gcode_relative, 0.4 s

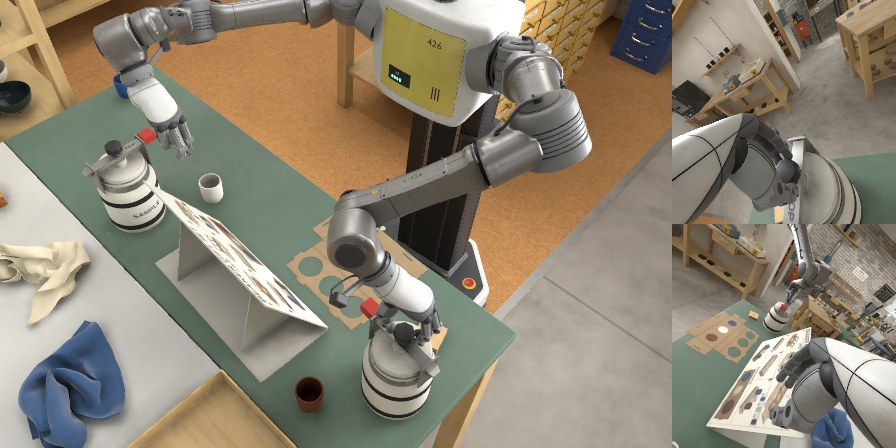R 651 -244 1184, 0 1 -100, 18 98 1, 35, tips 14 26 134, 25 77 136, 7 76 136, -11 43 71. L 654 363 1102, 0 0 -100, 38 -92 0, 32, tips 14 -24 134, 26 -71 135, 7 -73 135, -11 -44 67. Base. Camera 1134 614 2046, -48 -42 -77, -65 76 0

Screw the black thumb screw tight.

T1 G91 G1 X-0.1 Y0.0 Z0.1 A0.0 B0.0 C0.0 S34.6
T2 G91 G1 X1.5 Y0.2 Z-0.9 A-0.3 B-0.3 C-46.5 S16.3
T2 M100 (ring) 0.0 -1.3 -3.8
